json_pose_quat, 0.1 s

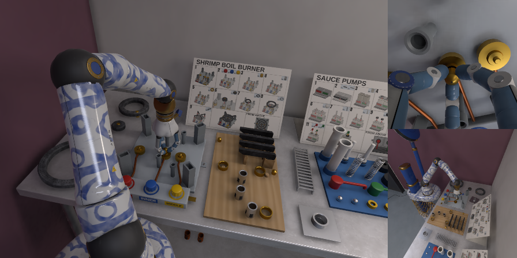R 500 26 51, 0 0 -100, -75 -66 0, 11, tips 0 -14 146, 12 6 146, -12 7 145. Base. Camera -159 -168 701, 77 11 -62, 18 -98 6
{"arm": {"position": [0.500, 0.026, 0.051], "rotation": [0.001, -0.910, 0.414, 0.001], "gripper": 0.011, "thumb": [0.000, -0.014, 0.146], "index": [0.012, 0.006, 0.146], "middle": [-0.012, 0.007, 0.145]}, "base": [0.000, 0.000, 0.000]}

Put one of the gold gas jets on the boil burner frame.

{"arm": {"position": [0.500, 0.026, 0.052], "rotation": [-0.001, -0.771, 0.636, -0.001], "gripper": 0.000, "thumb": [0.000, -0.002, 0.140], "index": [-0.004, -0.001, 0.137], "middle": [0.001, -0.002, 0.137]}}
